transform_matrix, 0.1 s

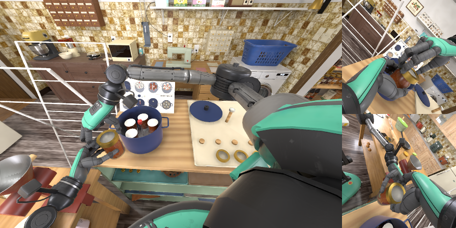R 393 20 270, 4 0 -100, -14 99 0, 61, tips 14 9 124, 24 85 126, 6 85 126, -10 43 56, -22 41 51. L 390 22 223, 14 -98 -13, -99 -14 0, 56, tips 16 -12 125, 21 -83 126, 3 -84 125, -13 -83 121, -28 -79 109. Base. Head -32 42. Camera 77 -44 600, 62 -39 -68, -52 -85 1
right matrix: -0.989 -0.139 0.042 0.393 -0.139 0.990 0.003 0.020 -0.042 -0.003 -0.999 0.270; gripper: 0.061; thumb: 0.014 0.009 0.124; index: 0.024 0.085 0.126; middle: 0.006 0.085 0.126; ring: -0.010 0.043 0.056; little: -0.022 0.041 0.051
left matrix: 0.013 -0.990 0.141 0.390 -0.128 -0.142 -0.982 0.022 0.992 -0.005 -0.128 0.223; gripper: 0.056; thumb: 0.016 -0.012 0.125; index: 0.021 -0.083 0.126; middle: 0.003 -0.084 0.125; ring: -0.013 -0.083 0.121; little: -0.028 -0.079 0.109
base: 0.000 0.000 0.000
head: -0.550 0.739

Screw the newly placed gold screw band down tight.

right matrix: -0.952 0.303 0.050 0.393 0.303 0.953 -0.005 0.020 -0.049 0.011 -0.999 0.272; gripper: 0.047; thumb: 0.018 0.043 0.118; index: 0.022 0.066 0.124; middle: 0.006 0.067 0.122; little: -0.021 0.041 0.051
left matrix: 0.013 -0.990 0.144 0.390 -0.126 -0.144 -0.982 0.023 0.992 -0.005 -0.126 0.223; gripper: 0.041; thumb: 0.018 -0.055 0.112; index: 0.020 -0.058 0.121; middle: 0.004 -0.068 0.122; ring: -0.013 -0.076 0.121; little: -0.028 -0.078 0.109
